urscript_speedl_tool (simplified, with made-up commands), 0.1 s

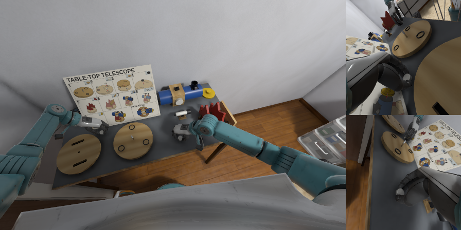R 40 630 273, 0 100 0, -91 0 42, 18, tips 16 29 124, 24 62 125, 6 63 125. L -399 630 309, 0 100 0, -96 0 -28, 18, tips 15 -27 125, 24 -60 126, 6 -60 125. Base. Camera 654, 0 83 56, 100 0 0

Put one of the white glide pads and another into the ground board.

right: speedl(in_tool([0.044, 0.059, -0.105, 0.00, 0.00, 0.20]), a=5)
right: rq_move(246)
right: set_thumb([0.000, 0.000, 0.000])
right: set_index([0.000, 0.000, 0.000])
right: set_middle([0.000, 0.000, 0.000])
left: speedl(in_tool([0.069, -0.077, -0.097, -0.01, 0.00, -0.72]), a=5)
left: rq_move(246)
left: set_thumb([0.000, 0.000, 0.000])
left: set_index([0.000, 0.000, 0.000])
left: set_middle([0.003, 0.010, -0.003])
set_base([0.000, 0.000, 0.00])
